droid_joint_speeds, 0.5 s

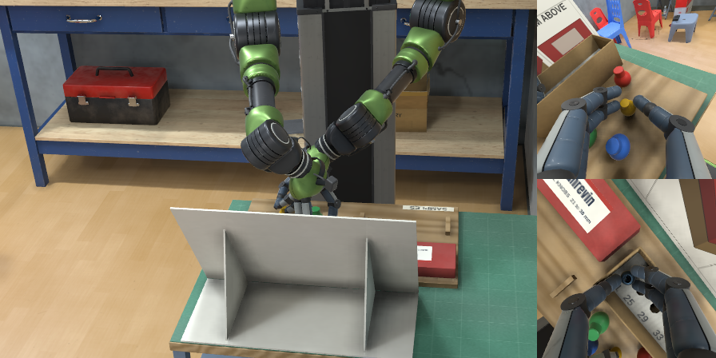R joints -3 19 61 42 -99 41, 564 -87 63, 19 25 -95, 72 -69 -4, 12, tips 0 -15 145, 12 14 147, -12 14 147. L joints -40 0 72 54 -52 12, 423 -172 45, 58 -61 -53, -81 -47 -35, 16, tips 0 18 145, 12 -15 147, -12 -15 147. Torso joints 816. Base. Camera 2076 -109 1074, -86 -5 -50, -2 100 -7

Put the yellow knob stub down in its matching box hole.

[0.00, 0.00, 0.00, 0.00, 0.00, 0.00, 0.85, 0.000, -0.005, 0.000, 0.000, 0.006, 0.000, 0.000, 0.004, 0.000, 0.00, 0.00, 0.00, 0.00, 0.00, 0.00, 0.96, 0.000, -0.003, 0.000, 0.000, 0.016, 0.000, 0.000, 0.008, -0.001, 0.000, 0.000, 0.000, 0.000]
